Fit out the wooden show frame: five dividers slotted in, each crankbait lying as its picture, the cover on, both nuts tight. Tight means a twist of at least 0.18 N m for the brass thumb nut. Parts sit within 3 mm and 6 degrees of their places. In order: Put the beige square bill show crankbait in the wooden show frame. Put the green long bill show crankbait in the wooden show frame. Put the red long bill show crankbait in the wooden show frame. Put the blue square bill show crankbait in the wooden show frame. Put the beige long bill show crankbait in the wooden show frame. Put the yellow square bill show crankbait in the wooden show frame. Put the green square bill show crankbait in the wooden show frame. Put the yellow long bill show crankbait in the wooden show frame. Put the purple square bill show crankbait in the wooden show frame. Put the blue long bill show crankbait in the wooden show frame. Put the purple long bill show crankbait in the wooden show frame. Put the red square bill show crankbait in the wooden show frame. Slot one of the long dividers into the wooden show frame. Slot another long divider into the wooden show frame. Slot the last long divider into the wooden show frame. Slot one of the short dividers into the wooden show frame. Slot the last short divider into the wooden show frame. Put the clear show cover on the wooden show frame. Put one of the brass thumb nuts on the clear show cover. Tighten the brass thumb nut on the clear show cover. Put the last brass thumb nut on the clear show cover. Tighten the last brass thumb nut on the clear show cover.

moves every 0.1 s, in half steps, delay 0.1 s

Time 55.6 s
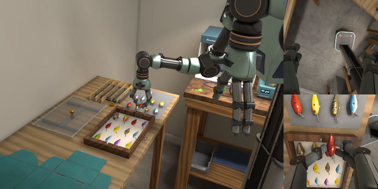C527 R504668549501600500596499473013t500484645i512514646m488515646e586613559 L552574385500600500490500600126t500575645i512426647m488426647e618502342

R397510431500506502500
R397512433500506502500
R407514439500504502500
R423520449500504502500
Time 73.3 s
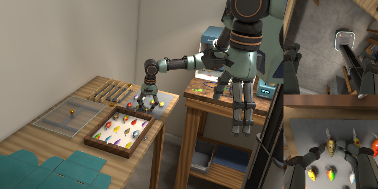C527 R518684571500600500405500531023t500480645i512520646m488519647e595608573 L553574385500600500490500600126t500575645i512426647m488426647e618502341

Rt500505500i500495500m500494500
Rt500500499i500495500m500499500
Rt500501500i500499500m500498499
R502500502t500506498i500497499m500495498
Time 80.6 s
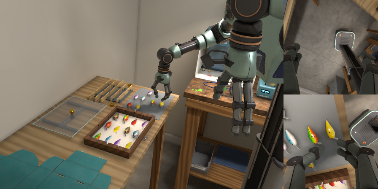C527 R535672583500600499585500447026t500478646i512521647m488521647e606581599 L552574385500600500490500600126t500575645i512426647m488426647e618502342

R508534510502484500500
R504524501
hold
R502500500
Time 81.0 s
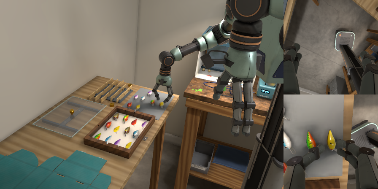C527 R537678587500600499592500461026t500478646i512521647m488521647e608584597 L552574385500600500490500600126t500575645i512426647m488426647e618502342

hold
R502502500
R502514500500496500500
R504528499500494502500
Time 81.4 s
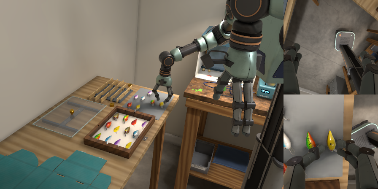C527 R538679587500600500592500461026t500478646i512521647m488521647e608584597 L552574385500600500490500600126t500575645i512426647m488426647e618502342

R504528499500496502500
R504520499
R502508500
R500502500500500500500
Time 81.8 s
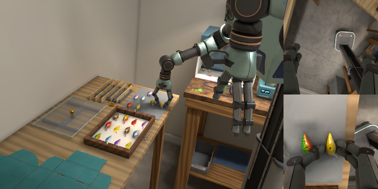C527 R538684587500600499593500464026t500478646i512521647m488521647e609590593 L552574385500600500490500600126t500575645i512426647m488426647e618502342

hold
Rt500505500i500496500m500495500
Ri500495500m500494500
Rt500505500i500495500
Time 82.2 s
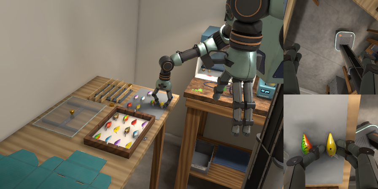C527 R538685587500600499593500464024t500479646i512520647m488520647e609590592 L552574385500600500490500600126t500575645i512426647m488426647e618502342

Rt500501500i500495500m500499500
Ri500495500
Rt500505498i500498499m500495498
Rt500510497i500495498m500491497
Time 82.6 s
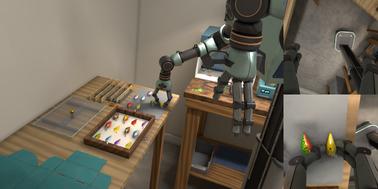C527 R538685587500600499593500464019t500481646i512516647m488518648e609590592 L553574385500600500490500600126t500575645i512426647m488426647e618502342

Rt500515494i500492496m500488496
Rt500515494i500491496
Rm500488496
Ri500491497
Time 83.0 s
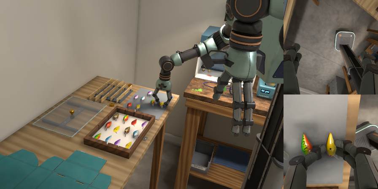C527 R538685587500600499593500464016t500482645i512515646m488517647e609590592 L552574385500600500490500600126t500575645i512426647m488426647e618502342

hold
hold
R502478500
R500456498
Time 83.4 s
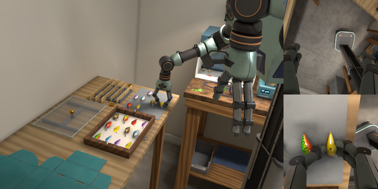C527 R538684587500600499593500464016t500483645i512515646m488517647e609590592 L552574385500600500490500600126t500575645i512426647m488426647e618502342

R489442486
R472440467
R448458440
R427486418
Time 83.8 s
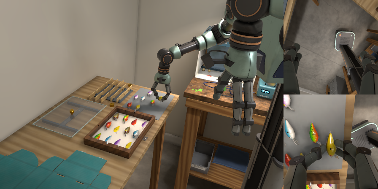C527 R533673582499600500593500464016t500483645i512515646m488517647e607584597 L553574385500600500490500600126t500575645i512426647m488426647e618502342

R413496403
R413498404
R415498404
R415498404
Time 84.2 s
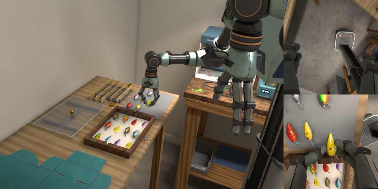C527 R515672562500600499593500464016t500483645i512515646m488517647e596606575 L552574385500600500490500600126t500575645i512426647m488426647e618502342

R418498408
R416500406
R415500404
R416498406
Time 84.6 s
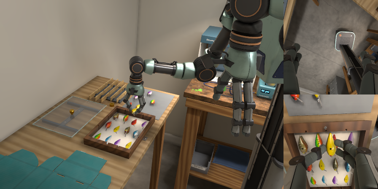C527 R497672541500600499593500464016t500483645i512515646m488517647e579615549 L553574385500600500490500600126t500575645i512426647m488426647e618502342

R421500411500498502500
R433508427
R456520450
R484528481
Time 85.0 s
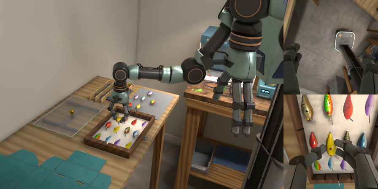C527 R481673522500600500594500465016t500483645i512515646m488517647e562611531 L552574384500600500490500600126t500575645i512426647m488426647e618502341

R500520498
hold
hold
hold
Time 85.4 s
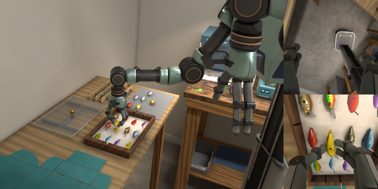C527 R480677521499600500594500465016t500483645i512515646m488517647e559609528 L553574385500600500490500600126t500575645i512426647m488426647e618502341

R500518502500498498500
R500534502
R500530502
R502518502t500510496i500493497m500491497
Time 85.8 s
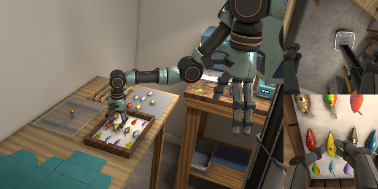C527 R480682521501600500594499466016t500483645i512515646m488517647e558608528 L552574384500600500490500600126t500575645i512426647m488426647e618502341

R502506502t500503499i500498499m500497499
Rt500499500i500501500m500501500
Rt500498500i500502500m500502500
Rt500497500i500503500m500503500
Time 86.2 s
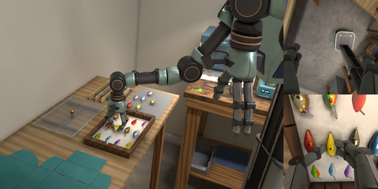C527 R480683521500600500594500466019t500481646i512516646m488518647e557608528 L553574384500600500490500600126t500575645i512426647m488426647e618502341

hold
hold
Ri500502500
R502494502i500501500m500501500
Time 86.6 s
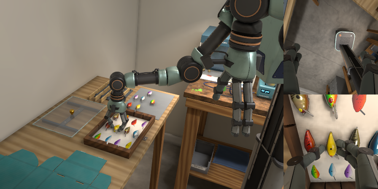C527 R480683521500600500594500466023t500479646i512519646m488520647e557608528 L552574384500600500490500600126t500575645i512426647m488426647e618502341

R502480502i500501500
R502466502
R502456502
R502456502m500499500
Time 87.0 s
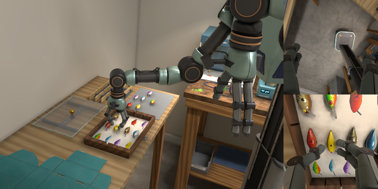C527 R480679521500600500594500466024t500479646i512520646m488521647e558608528 L552574384500600500490500600126t500575645i512426647m488426647e618502341

R502470502
hold
hold
hold
R509492514t500499500i500501500m500501500
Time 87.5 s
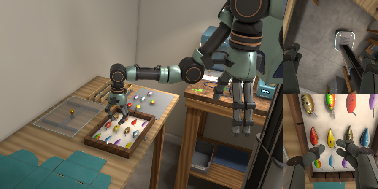C527 R480674521500600500594500466024t500479646i512520646m488520647e559609529 L552574384500600500490500600126t500575645i512426647m488426647e618502341

R521484532
R540488561
R558496587
R570500601
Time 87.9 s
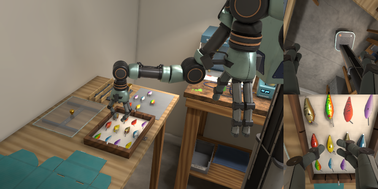C527 R484672528500600500594500466026t500478646i512521646m488521647e564611534 L552574384500600500490500600126t500575645i512426647m488426647e618502341

R573500609500500500500
R573498609
R574498611
R573498609500502500500
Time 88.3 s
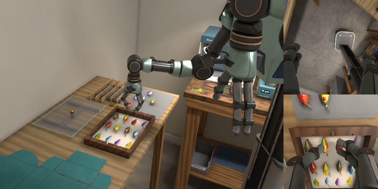C527 R499672551500600500594500466026t500478646i512521646m488521647e578613555 L553574385500600500490500600126t500575645i512426647m488426647e618502341

R573500609
R573500607
R570500605
R567504598
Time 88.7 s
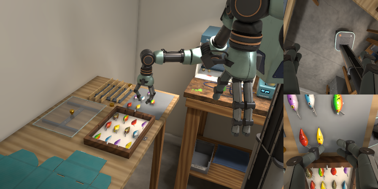C527 R514672574500600500594500465026t500478646i512521646m488521647e593603580 L552574385500600500490500600126t500575645i512426647m488426647e618502341

R555512582
R536524551
R517532521
R505522503
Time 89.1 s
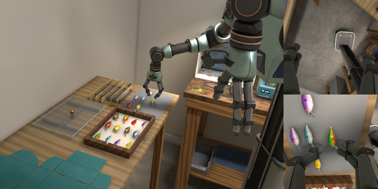C527 R525675592500600500594500465026t500478646i512521646m488521647e600590593 L553574385500600500490500600126t500575645i512426647m488426647e618502342

hold
hold
hold
R503516497500504500500
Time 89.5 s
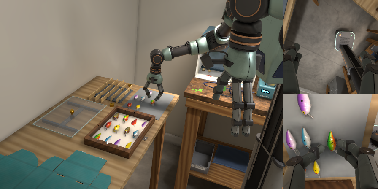C527 R525678592500600500594500465026t500478646i512521646m488521647e600592592 L552574385500600500490500600126t500575645i512426647m488426647e618502342

R503530495502506500500
R501528496
R502520498
R502510500
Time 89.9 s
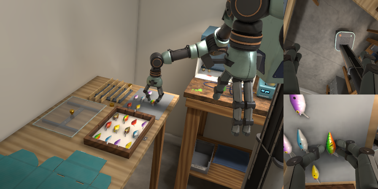C527 R525683592500600500593500462026t500478646i512521646m488521647e599596588 L553574385500600500490500600126t500575645i512426647m488426647e618502342

hold
hold
Rt500505500i500496500m500495500
Ri500495500m500494500
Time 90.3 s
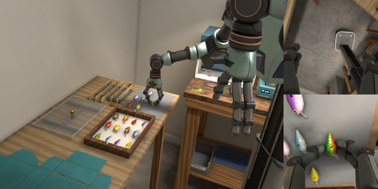C527 R525685592500600501593500462026t500478646i512521646m488521647e599597587 L552574385500600500490500600126t500575645i512426647m488426647e618502341

Rt500505500m500494500
Rt500501500i500495500m500499499
Ri500495500m500499499
Rt500502499i500499500m500497499
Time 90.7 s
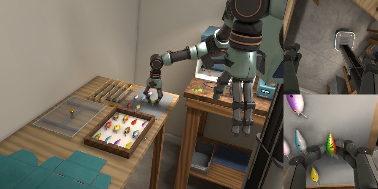C527 R525684592500600501593500462019t500481646i512516647m488518648e599597587 L552574385500600500490500600126t500575645i512426647m488426647e618502342

Rt500508497i500498498m500493498
Rt500513495i500494497m500490497
Rt500515494i500491496m500488496
hold
